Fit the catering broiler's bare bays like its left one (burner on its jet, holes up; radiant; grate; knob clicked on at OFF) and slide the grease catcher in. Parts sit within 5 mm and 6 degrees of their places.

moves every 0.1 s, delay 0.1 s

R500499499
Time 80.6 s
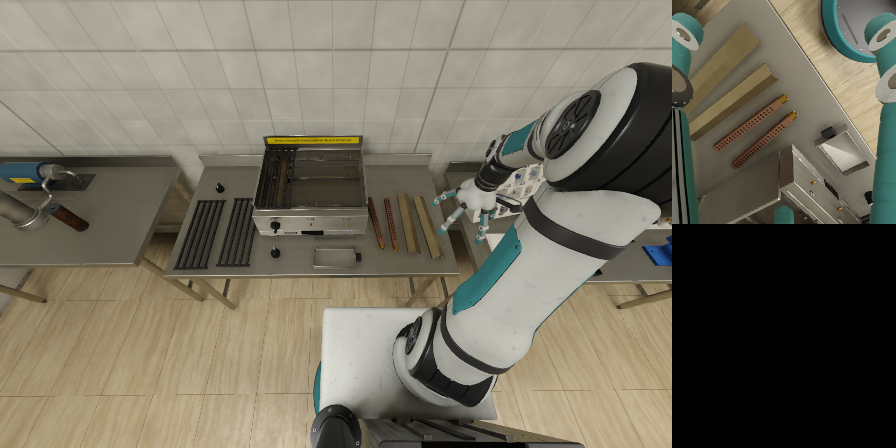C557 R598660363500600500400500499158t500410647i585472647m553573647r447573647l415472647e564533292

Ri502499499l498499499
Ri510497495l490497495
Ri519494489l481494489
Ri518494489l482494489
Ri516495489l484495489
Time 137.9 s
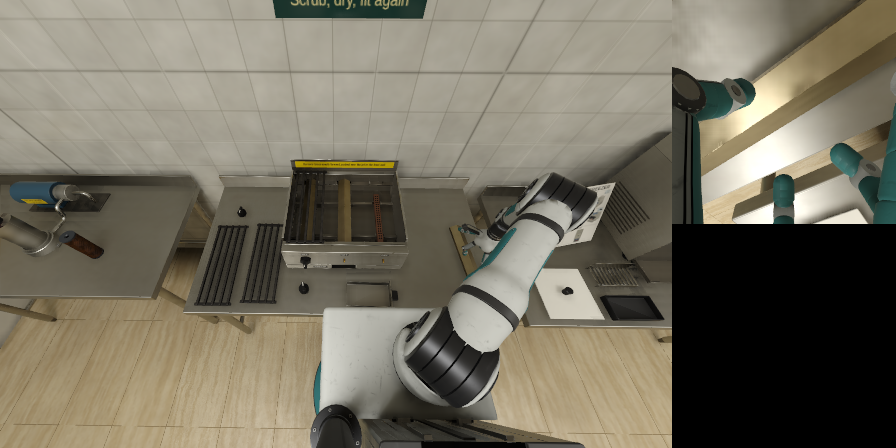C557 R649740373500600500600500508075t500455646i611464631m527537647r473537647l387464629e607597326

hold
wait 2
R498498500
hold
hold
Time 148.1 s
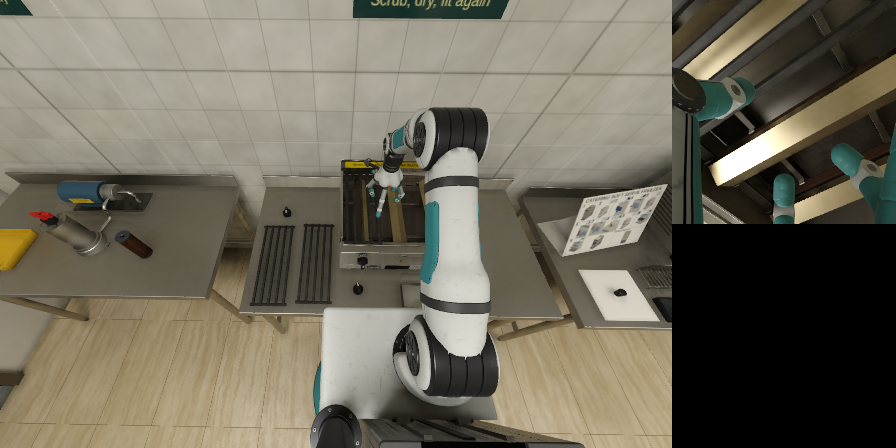C557 R549698416501600500600499501076t500454647i613463629m528537647r473537647l387463629e546569338

B500554501
B500549500
B500543500
B500535500
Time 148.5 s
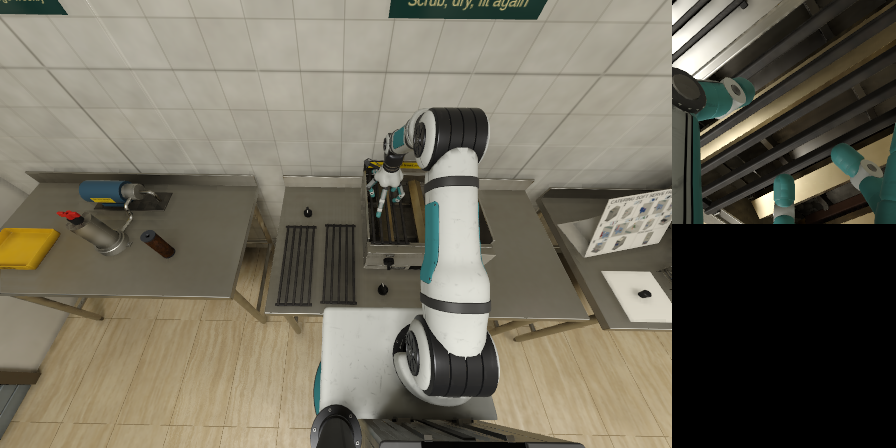C557 R550698416501600500600499501076t500454647i613463629m528537647r473537647l387463629e548569338

B500527501
B501518501
B501509500
hold
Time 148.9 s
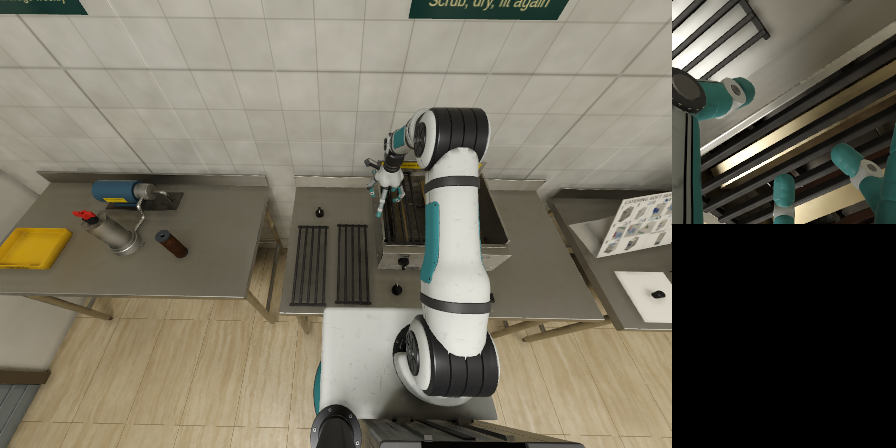C557 R550698416501600500600499501076t500454647i613463629m528537647r473537647l387463629e551569338

hold
hold
R499499499
hold
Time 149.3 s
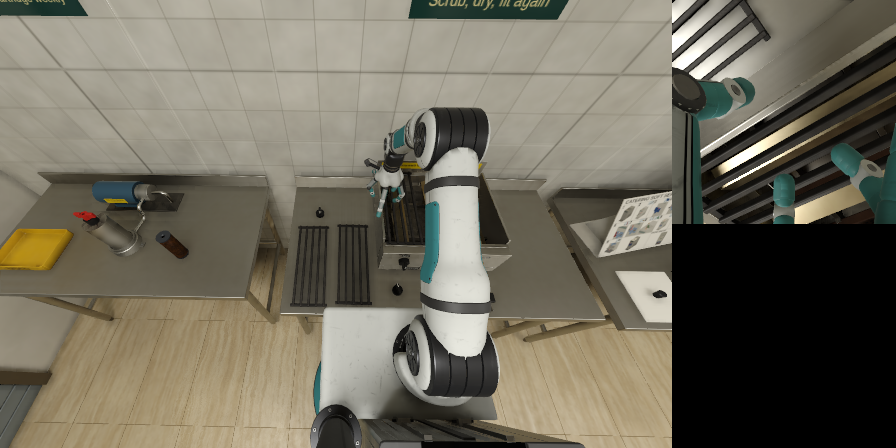C557 R549698416501600500600499501076t500454647i613463629m528537647r473537647l387463629e549569338

hold
hold
R499499498
R488500496t500496500m502503500r498503500
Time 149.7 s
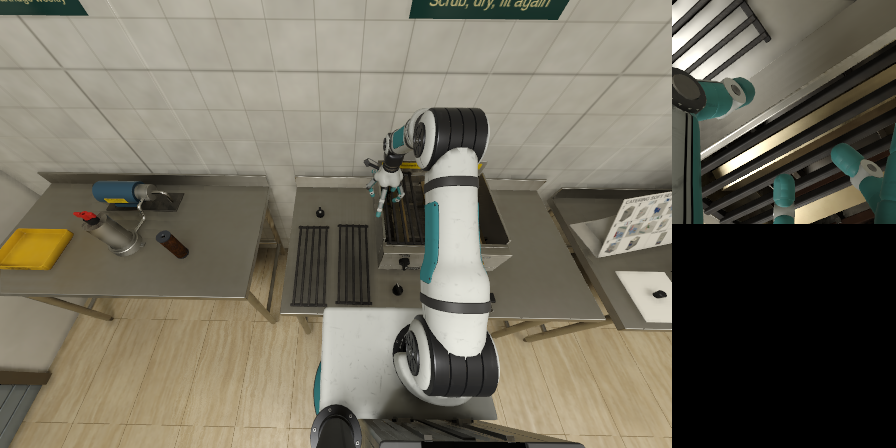C557 R549698416501600500600499501076t500454647i613463629m528537647r473537647l387463629e549569338

R474502493t500493500m504505500r496506500
R458505490t500490500m505508500r494508500
R447509487t500489500m506509500r493509500
R443514486t500489500m507510500r493509500
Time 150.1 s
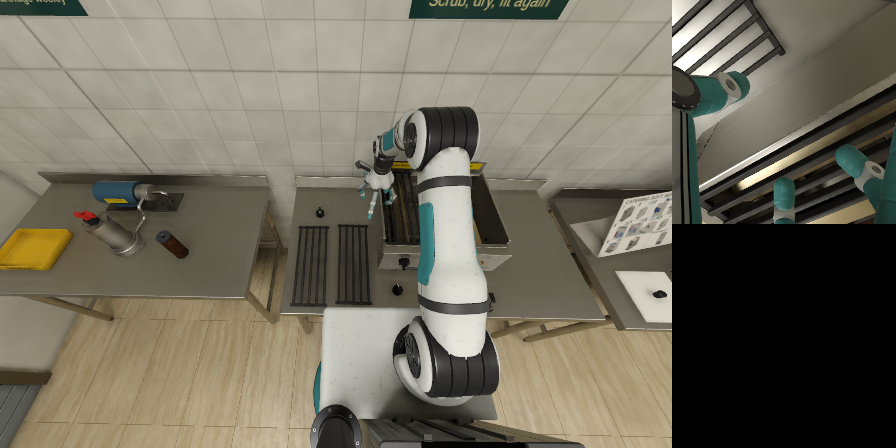C557 R535700412501600500600499501091t500446647i613463629m531543647r469543647l387463629e540569337

R444517487t500489500m507510500r493510500
R446521486500500501500t500491500m506508500r494508500
R448525487
R449529488
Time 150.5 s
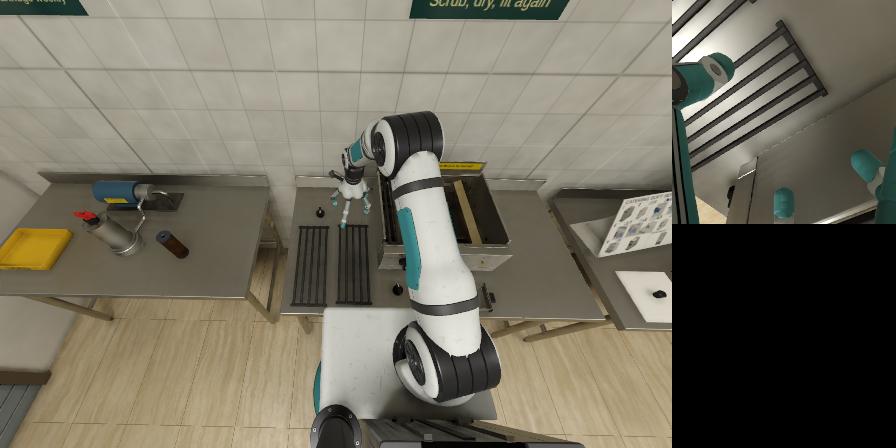C557 R510709406501600500600499501118t500433647i613463629m539554647r461554647l387463629e527574337

R451532488
R453535488
R456538489
R458539489
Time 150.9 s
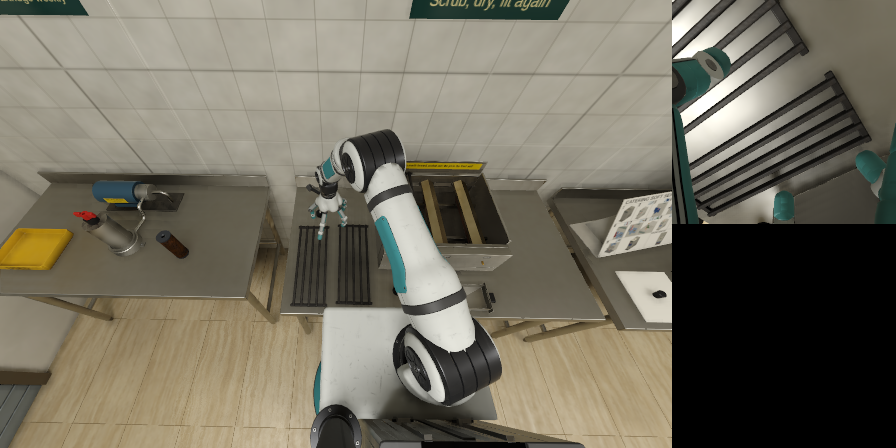C557 R489724401501600500600499501121t500432647i613463629m540555647r460555647l387463629e515588339

R461537490
R470529492
R481520495
R491509497
